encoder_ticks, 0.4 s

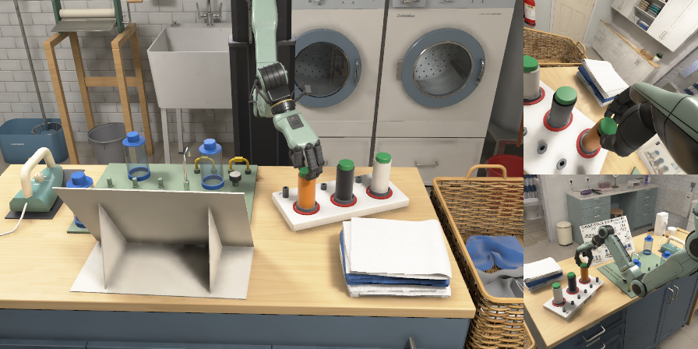R joints 1 31 100 18 -95 -15, 709 77 1014, 0 8 -100, 92 38 3, 32, tips 19 30 148, 31 81 150, 8 81 148, -14 51 68. Torso joints 661. Camera 1926 -94 1725, -86 3 -51, 5 100 -2
2057,2395,3180,2250,973,1882,32,19,30,148,31,81,150,8,81,148,-14,51,68,661

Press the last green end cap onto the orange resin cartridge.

2057,2392,3174,2248,974,1881,17,22,63,137,29,64,145,7,67,144,-14,51,68,660
